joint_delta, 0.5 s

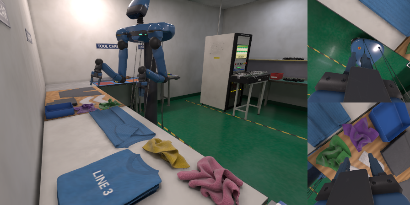R joints 5 1 132 2 -114 -49, 455 -239 1001, 34 0 -94, 67 -70 24, 58. L joints -6 -27 143 0 -111 6, 269 197 925, 9 0 -100, 0 -100 0, 20. Torso joints 717. Base. Camera 1315 1121 1278, -77 -57 -29, -60 80 -1

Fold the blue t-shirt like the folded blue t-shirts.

R444538424468517621503 L407563453497477561511 B500500500
